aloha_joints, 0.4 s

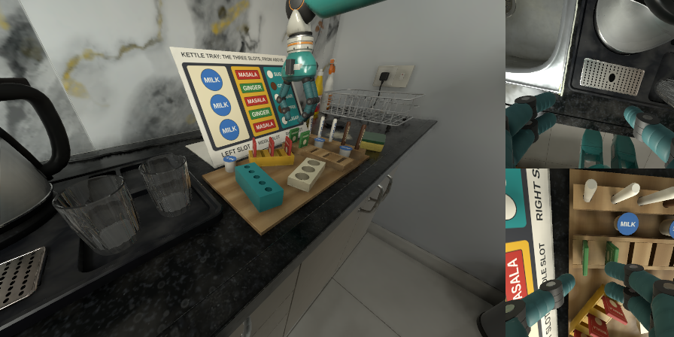R joints 79 80 -73 80 -82 87 10, 486 -447 106, -7 0 -100, -99 -13 7, 30, tips 0 -24 146, 12 23 147, -12 23 146. L joints 132 72 -114 114 -63 72 -23, 410 207 219, 1 -1 -100, 19 -98 1, 70, tips 0 44 146, 12 -42 147, -12 -42 147. Torso joints 477. Base. Head -38 30. Camera 179 -56 215, 68 -53 -50, -62 -79 0
[2.312, 1.261, -1.984, 1.993, -1.093, 1.250, -0.406, 0.55, 0.000, 0.044, 0.146, 0.012, -0.042, 0.147, -0.012, -0.042, 0.147, 1.387, 1.397, -1.266, 1.395, -1.424, 1.513, 0.172, 0.23, 0.000, -0.024, 0.146, 0.012, 0.023, 0.147, -0.012, 0.023, 0.146, 0.477, 0.000, 0.000, 0.000, -0.663, 0.524]

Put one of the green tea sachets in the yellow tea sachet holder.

[2.312, 1.262, -1.984, 1.993, -1.093, 1.250, -0.406, 0.56, 0.000, 0.045, 0.146, 0.012, -0.043, 0.147, -0.012, -0.043, 0.147, 1.367, 1.378, -1.273, 1.351, -1.430, 1.491, 0.240, 0.23, 0.000, -0.024, 0.146, 0.012, 0.024, 0.147, -0.012, 0.023, 0.146, 0.477, 0.000, 0.000, 0.000, -0.662, 0.523]
